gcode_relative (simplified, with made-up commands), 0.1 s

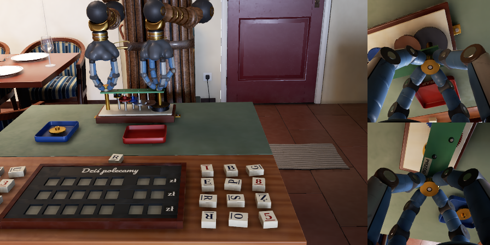R 482 -198 897, 0 0 -100, 84 -54 0, 21, tips 0 -21 179, 22 0 179, 1 20 179, -19 1 178. L 495 13 897, 0 0 -100, -41 91 0, 22, tips 0 22 178, 19 0 178, 0 -20 178, -22 -3 178. Base. Camera 2003 88 1337, -93 1 -37, 3 100 -3

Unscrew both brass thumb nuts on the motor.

T1 G91 G1 X0.0 Y0.0 Z0.0 A0.0 B0.0 C10.2 S6.5
T2 G91 G1 X0.0 Y0.0 Z0.0 A0.0 B0.0 C10.5 S7.5
T2 M100 (index) 1.1 -0.5 0.0
T2 M100 (ring) 0.0 1.0 0.0
